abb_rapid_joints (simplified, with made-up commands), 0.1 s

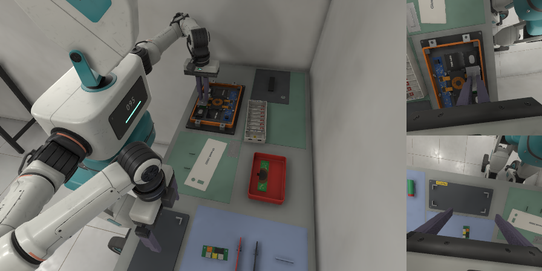R joints 133 62 -112 124 -64 94 -123, 342 -261 907, 0 0 -100, -3 100 0, 128. L joints 91 80 -70 139 -74 103 -27, 281 296 854, 0 -1 -100, -100 -3 0, 13. Torso joints 206. Base. Camera 545 -469 1519, -23 62 -75, 96 28 -6
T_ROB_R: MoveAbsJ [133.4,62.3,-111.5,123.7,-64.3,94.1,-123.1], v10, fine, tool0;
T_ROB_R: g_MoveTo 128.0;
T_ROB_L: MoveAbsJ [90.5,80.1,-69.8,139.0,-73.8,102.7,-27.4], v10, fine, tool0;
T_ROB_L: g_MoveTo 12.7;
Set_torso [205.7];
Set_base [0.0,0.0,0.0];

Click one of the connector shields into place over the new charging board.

T_ROB_R: MoveAbsJ [133.4,62.2,-111.5,123.7,-64.3,94.1,-123.1], v10, fine, tool0;
T_ROB_L: MoveAbsJ [88.8,83.2,-70.5,139.3,-76.0,101.7,-30.7], v200, fine, tool0;
T_ROB_L: g_MoveTo 0.0;
